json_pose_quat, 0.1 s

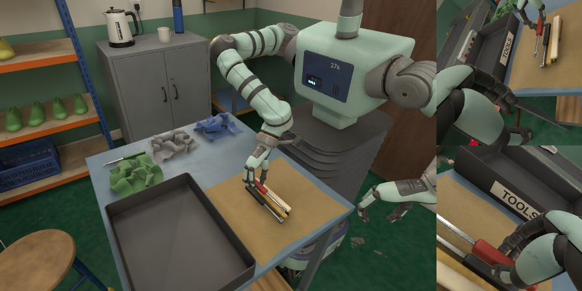R 470 118 57, 0 24 -97, 100 -1 -1, 11, tips 12 28 104, 18 51 105, 3 51 105. L 397 391 164, 1 -1 -100, -70 71 -1, 31, tips 13 -18 104, 17 -61 106, 4 -61 106. Base. Camera 829 481 576, -42 -68 -60, -85 53 -1
{"right": {"position": [0.470, 0.118, 0.057], "rotation": [0.087, -0.704, -0.700, -0.084], "gripper": 0.011, "thumb": [0.012, 0.028, 0.104], "index": [0.018, 0.051, 0.105], "middle": [0.003, 0.051, 0.105]}, "left": {"position": [0.397, 0.391, 0.164], "rotation": [0.001, -0.378, 0.926, -0.003], "gripper": 0.031, "thumb": [0.013, -0.018, 0.104], "index": [0.017, -0.061, 0.106], "middle": [0.004, -0.061, 0.106]}, "base": [0.000, 0.000, 0.000]}

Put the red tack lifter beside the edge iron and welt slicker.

{"right": {"position": [0.471, 0.121, 0.051], "rotation": [0.084, -0.704, -0.700, -0.086], "gripper": 0.000, "thumb": [0.013, 0.040, 0.100], "index": [0.017, 0.043, 0.102], "middle": [0.004, 0.047, 0.103]}, "left": {"index": [0.017, -0.061, 0.105], "middle": [0.003, -0.061, 0.106]}}
